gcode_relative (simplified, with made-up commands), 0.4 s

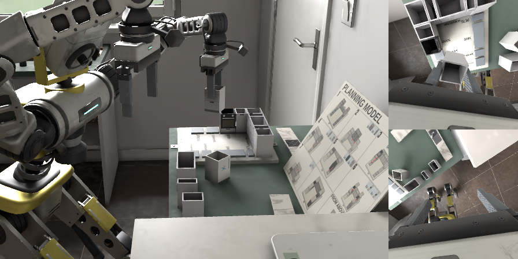R 368 -238 329, 0 0 -100, 0 -100 0, 110. L 373 298 173, 0 -1 -100, -11 -99 1, 48. Base. Camera 738 -1050 648, -28 87 -40, 95 30 0

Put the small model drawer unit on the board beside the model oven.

T2 G91 G1 X-23.5 Y49.4 Z-11.5 A0.2 B0.0 C22.9 S42.1
